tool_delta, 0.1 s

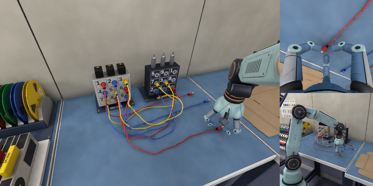R 323 452 359, 5 100 1, -41 1 91, 27, tips 0 -22 133, 18 11 133, -19 11 133. Base. Head -18 38. Camera 488, 0 62 79, 100 0 0

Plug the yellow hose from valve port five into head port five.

R504504463500500496501t500500500i501501500m501500500
